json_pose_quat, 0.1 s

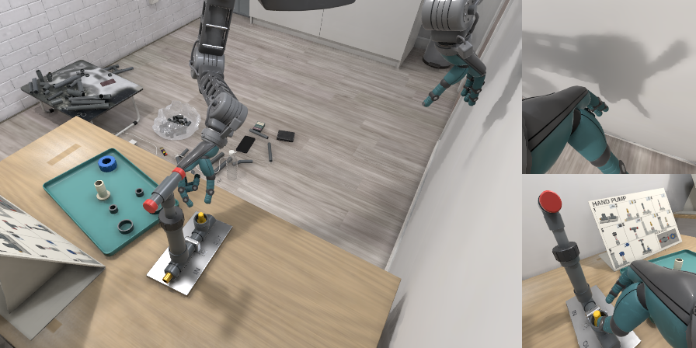R 515 -453 111, 67 -3 -74, -4 -100 0, 14, tips 15 27 124, 16 67 126, 7 44 74, -10 40 66. L 556 128 317, -3 -6 -100, -8 -100 6, 96, tips 15 12 123, 21 -106 124, 4 -106 125, -13 -107 122. Base. Camera 1078 -514 766, -66 25 -71, 31 95 5
{"right": {"position": [0.515, -0.453, 0.111], "rotation": [0.008, 0.934, -0.016, 0.357], "gripper": 0.014, "thumb": [0.015, 0.027, 0.124], "index": [0.016, 0.067, 0.126], "middle": [0.007, 0.044, 0.074], "ring": [-0.010, 0.040, 0.066]}, "left": {"position": [0.556, 0.128, 0.317], "rotation": [0.030, 0.999, -0.039, -0.012], "gripper": 0.096, "thumb": [0.015, 0.012, 0.123], "index": [0.021, -0.106, 0.124], "middle": [0.004, -0.106, 0.125], "ring": [-0.013, -0.107, 0.122]}, "base": [0.000, 0.000, 0.000]}

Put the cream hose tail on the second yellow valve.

{"right": {"position": [0.505, -0.461, 0.111], "rotation": [0.005, 0.932, -0.022, 0.361], "gripper": 0.019, "thumb": [0.015, 0.021, 0.124], "index": [0.016, 0.072, 0.126], "middle": [0.006, 0.043, 0.073]}}
